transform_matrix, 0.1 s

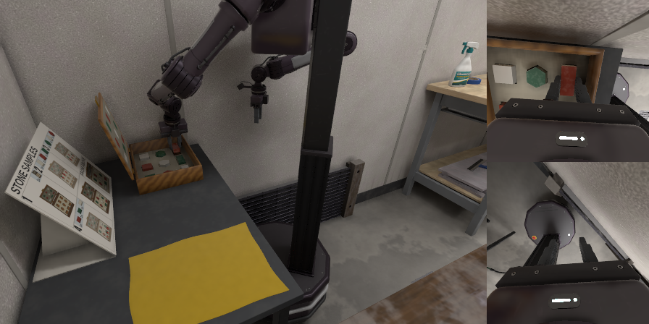R 174 -198 916, 0 0 -100, 0 -100 0, 44. L 488 46 851, 15 -16 -98, -75 -66 0, 27. Base. Camera -116 992 1393, 25 -83 -50, -96 -29 -1
right matrix: 1.000 0.000 0.003 0.174 0.000 -1.000 0.003 -0.198 0.003 -0.003 -1.000 0.916; gripper: 0.044
left matrix: 0.640 -0.753 0.149 0.488 -0.735 -0.657 -0.164 0.046 0.221 -0.004 -0.975 0.851; gripper: 0.027
base: 0.000 0.000 0.000

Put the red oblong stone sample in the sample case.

right matrix: 1.000 0.000 0.004 0.173 0.000 -1.000 0.002 -0.198 0.004 -0.002 -1.000 0.917
left matrix: 0.641 -0.753 0.149 0.486 -0.735 -0.658 -0.164 0.047 0.221 -0.004 -0.975 0.843; gripper: 0.021
